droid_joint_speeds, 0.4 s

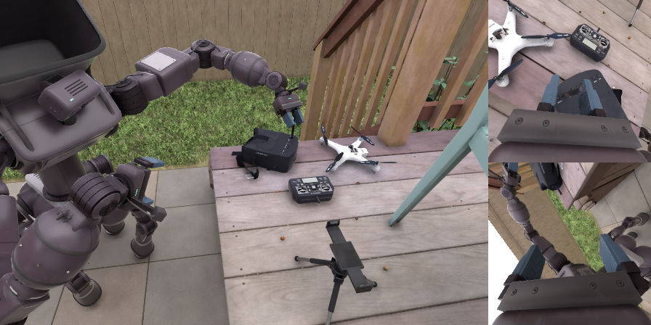R joints 102 48 -20 114 -74 80 -107, 666 -7 984, -22 83 -52, 0 -53 -85, 93. L joints 144 121 -103 93 131 -37 -37, 769 578 915, 72 -32 -61, -36 -93 6, 35. Torso joints 12. Camera 1159 -308 1483, -44 64 -63, 81 59 2

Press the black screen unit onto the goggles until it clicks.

[0.00, 0.00, 0.00, 0.00, 0.00, 0.00, 0.00, 0.01, 0.00, 0.08, 0.07, 0.03, -0.03, -0.08, 0.02, 0.63, 0.000]
